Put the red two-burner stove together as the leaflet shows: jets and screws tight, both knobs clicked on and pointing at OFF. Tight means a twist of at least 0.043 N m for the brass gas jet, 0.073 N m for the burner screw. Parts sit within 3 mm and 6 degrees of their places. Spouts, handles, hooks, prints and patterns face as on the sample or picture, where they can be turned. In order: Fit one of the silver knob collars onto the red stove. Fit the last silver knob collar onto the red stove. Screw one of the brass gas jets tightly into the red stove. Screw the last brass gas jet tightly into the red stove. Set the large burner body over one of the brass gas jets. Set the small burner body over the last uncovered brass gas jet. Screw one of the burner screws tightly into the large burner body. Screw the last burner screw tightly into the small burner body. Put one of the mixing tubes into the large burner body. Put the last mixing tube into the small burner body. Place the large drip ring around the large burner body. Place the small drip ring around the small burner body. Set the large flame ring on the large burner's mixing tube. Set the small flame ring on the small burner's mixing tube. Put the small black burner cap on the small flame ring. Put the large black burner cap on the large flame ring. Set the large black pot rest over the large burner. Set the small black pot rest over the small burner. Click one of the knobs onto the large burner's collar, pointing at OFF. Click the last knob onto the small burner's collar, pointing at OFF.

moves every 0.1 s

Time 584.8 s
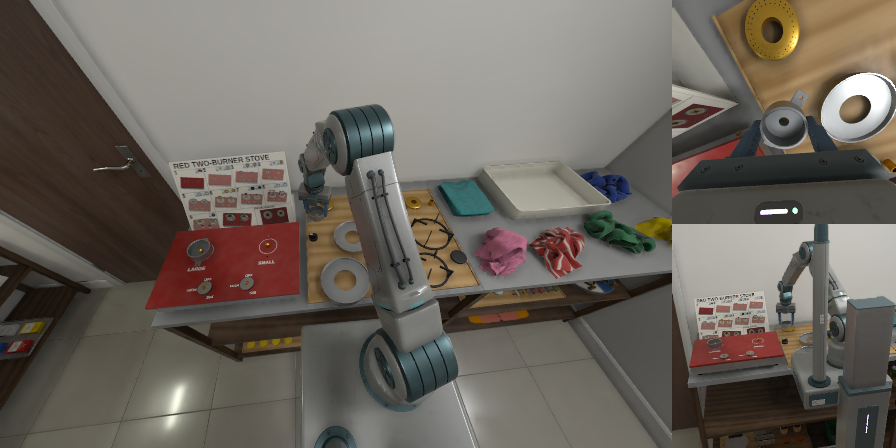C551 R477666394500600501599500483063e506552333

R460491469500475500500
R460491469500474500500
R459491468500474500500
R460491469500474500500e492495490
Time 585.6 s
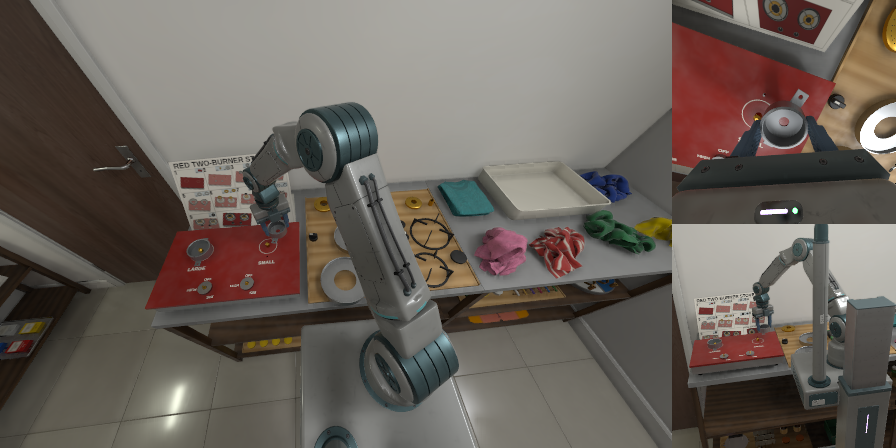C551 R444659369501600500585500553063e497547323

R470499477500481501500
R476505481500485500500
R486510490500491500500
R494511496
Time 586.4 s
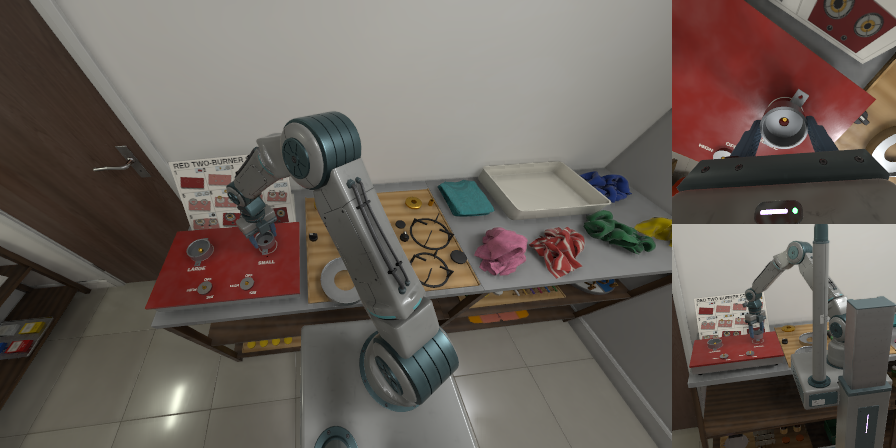C551 R435665363500600500573500568063e491550323

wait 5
R501500500
R501502500499500499500
R501504500
R500505500
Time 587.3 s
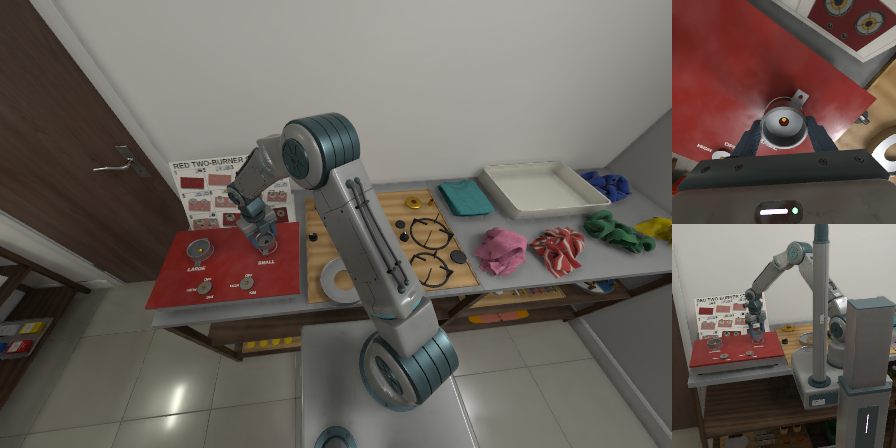C551 R435665363501600499573500568063e491551324

R500505500
R501505500
R501505500
R500505500
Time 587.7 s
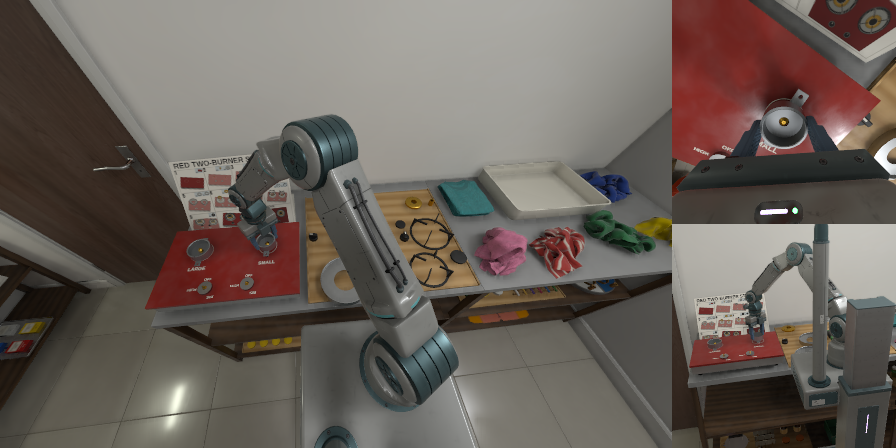C551 R436668363501600499573500568063e490552324

R500504499
R500504500
R500505500
R500505500
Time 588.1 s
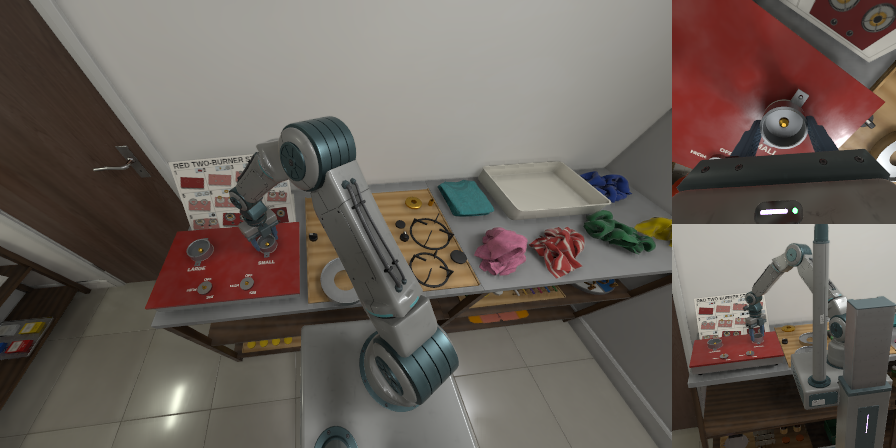C551 R435670363501600499573500568063e489553325

R500503500
R500501500
hold
hold
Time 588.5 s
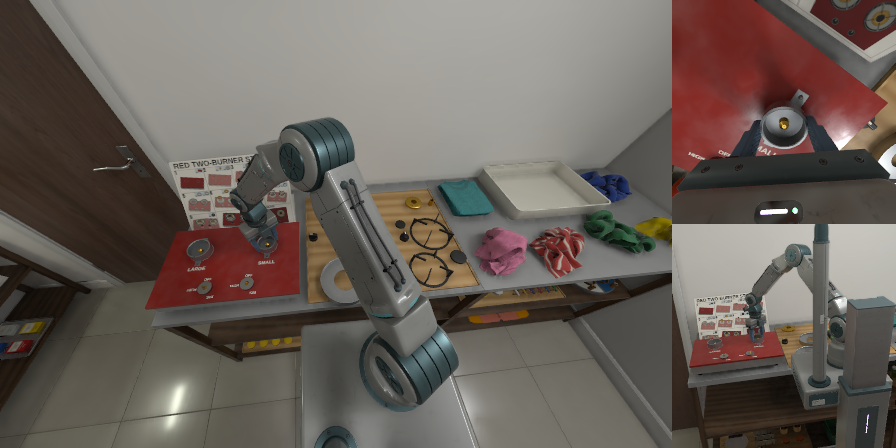C551 R435671363501600500573500568063e489553325

R500501500500500500519
hold
hold
hold
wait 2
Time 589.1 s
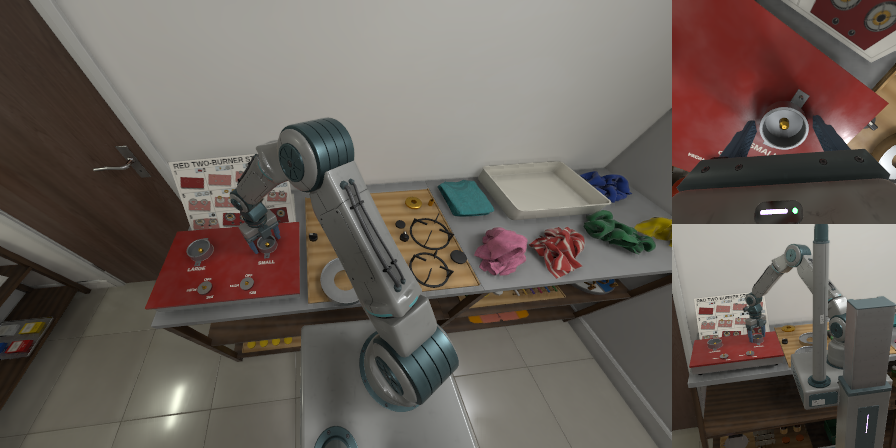C551 R435671363501600500573500568082e489554325

R501483500
R505469499500502500460
R524469497500506500460
R546484493500512500460
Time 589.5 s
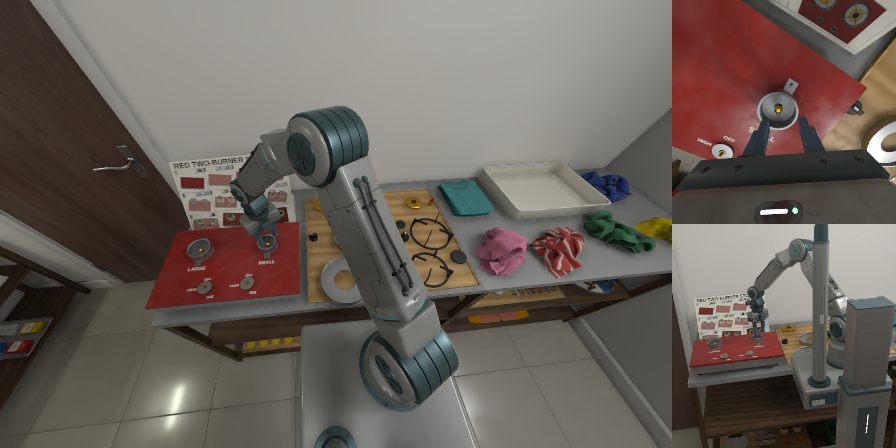C551 R442661362501600500577500564039e494548322

R562498492500516500500
R568505491500517500500
R569509491500517500500
R570509491500518500500
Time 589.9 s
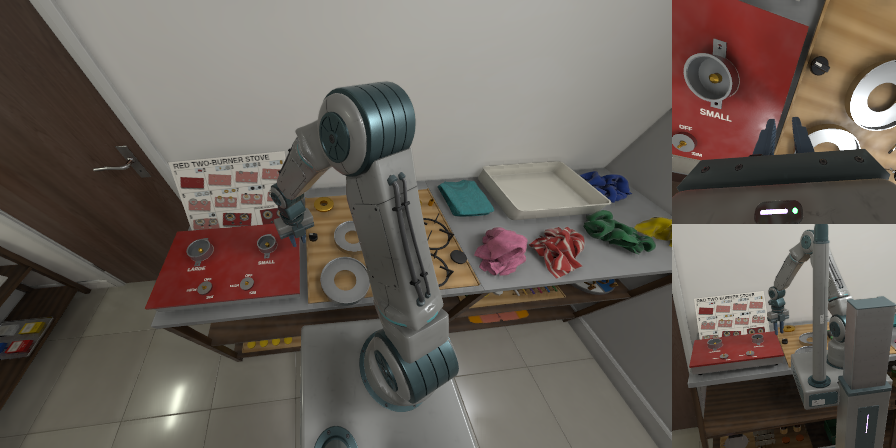C551 R469663358500600500590500543023e506538316

R570509490500518500500
R570509490500518499500
R569509490500518499500
R569509491500518500500
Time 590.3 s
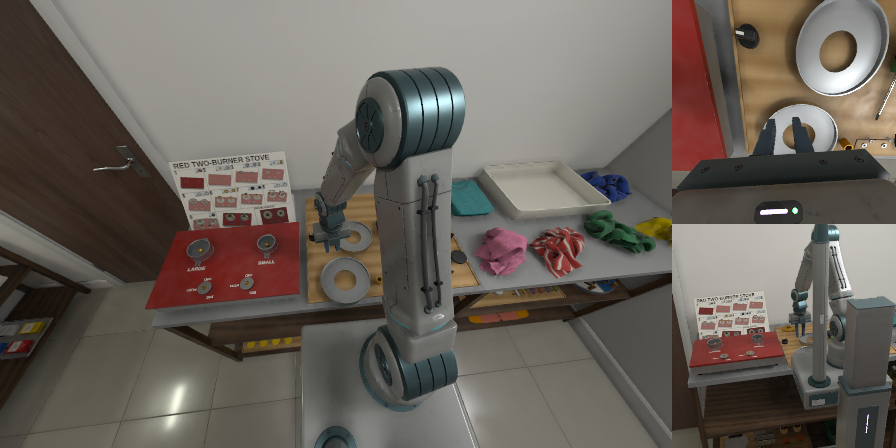C551 R497667354500600500598500519023e517534312

R569509490500517500500
R569510490500517500500
R569509489500518500500
R568509489500518500500
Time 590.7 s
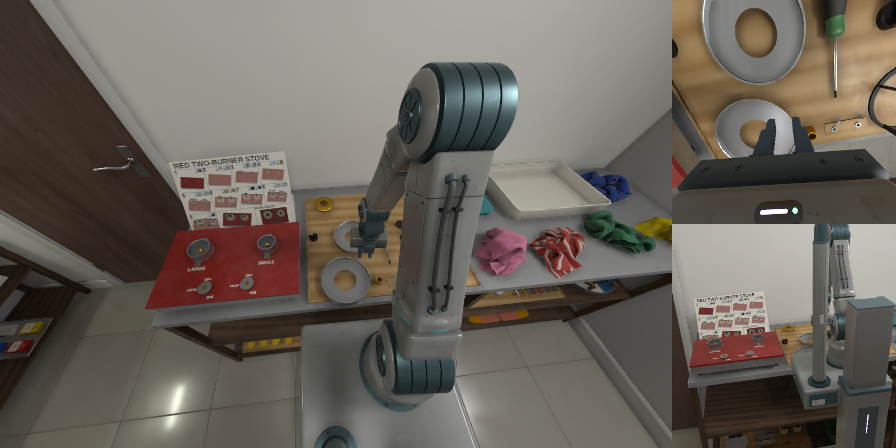C551 R526671349499600500600501494023e529532312

R568509488500518499500
R566510487499517499500
R559509485500516500500
R550508483500514500500
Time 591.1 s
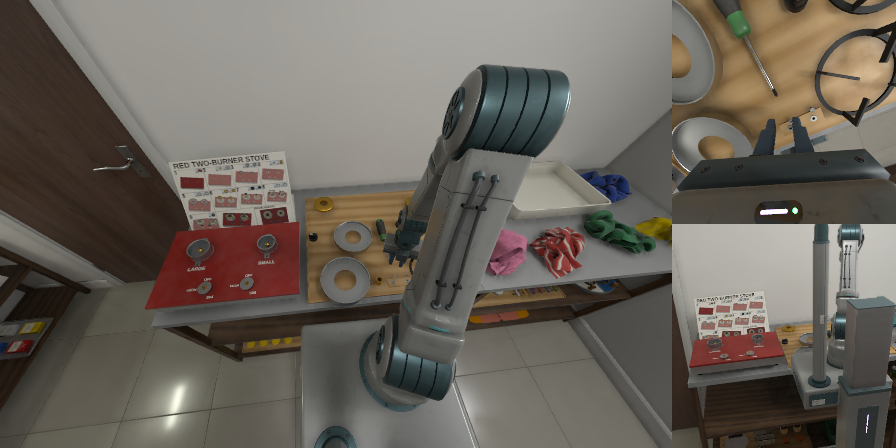C551 R551675343499600500595501470023e543534313

R537511483500511499500
R525515487500507499500
R513515493
R505513497500501500500
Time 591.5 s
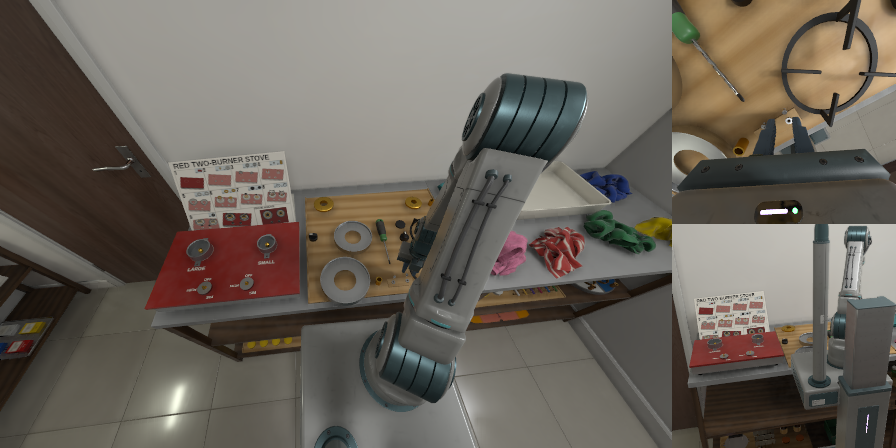C551 R560680339500600500593500462023e551537315

R501510500
R500509501
R500505501
hold
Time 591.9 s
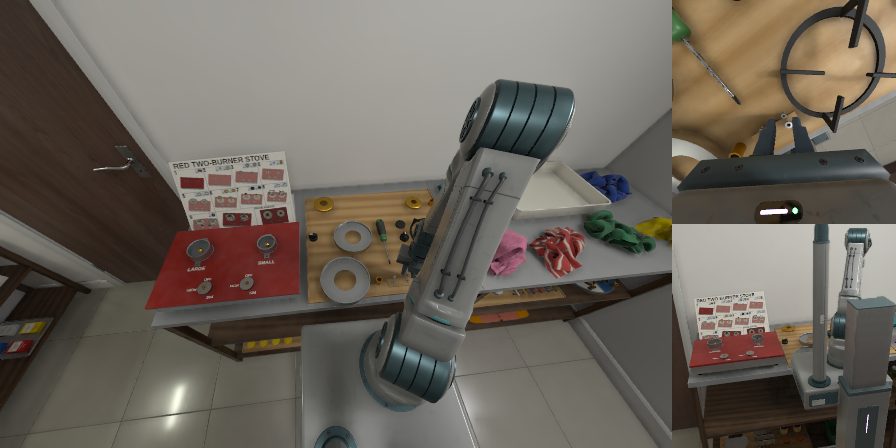C551 R561683339500600500593500462023e553539318

R500500500
hold
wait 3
R500505500
R500510500
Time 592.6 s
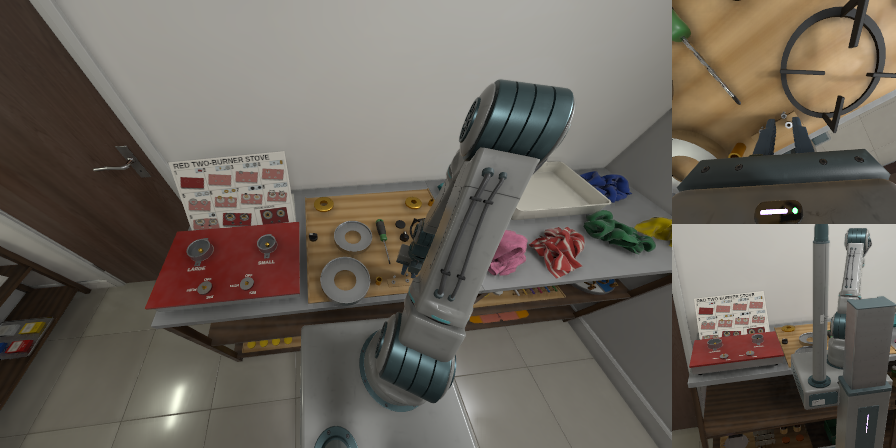C551 R561683339500600500593500462023e553540319

R500512500
R500510500
R500506500
hold
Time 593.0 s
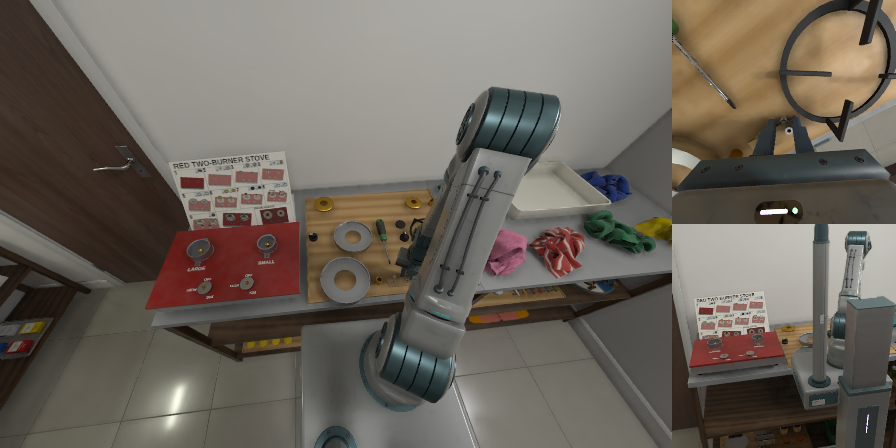C551 R561688339500600500593500462023e555543323

hold
R500499500500500500477
hold
R500500500
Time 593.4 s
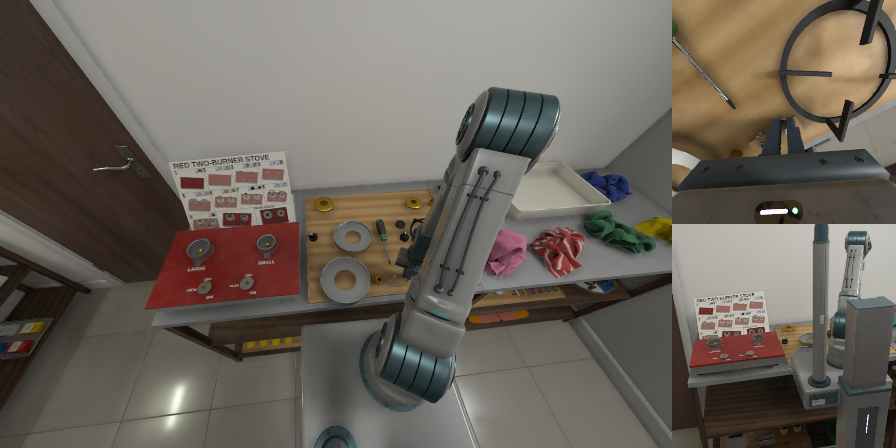C551 R561688339500600500593500462008e554543323

hold
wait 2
R495485501
R488470504500498500500
R470466510500495500500
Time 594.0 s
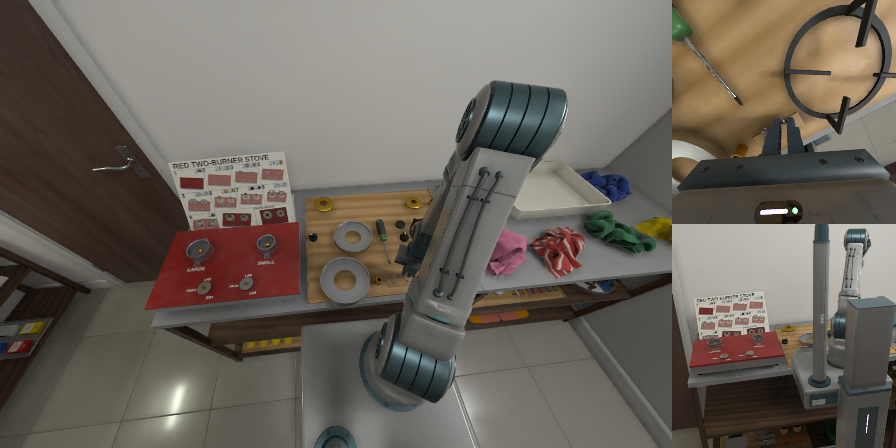C551 R558682340500600500593500463008e551538318

R454474516500493500500
R441484517499492500500
R435489513499491500500
R432492508500490500500
